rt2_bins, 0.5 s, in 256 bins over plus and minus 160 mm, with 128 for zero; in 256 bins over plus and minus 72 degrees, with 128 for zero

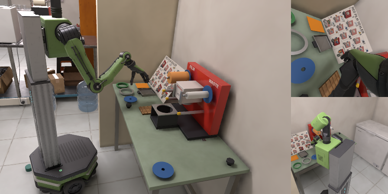R 513 -281 168, -3 -39 -92, 99 11 -8, 96, tips 15 -20 119, 21 114 120, 4 114 121, -12 115 117. Base. Camera -283 -1483 775, 52 73 -44, 83 -55 8

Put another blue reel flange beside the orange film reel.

0 105 156 63 164 117 93 0 128 128 128 128 128 128 128 128 128 128 128 128 128 128 128
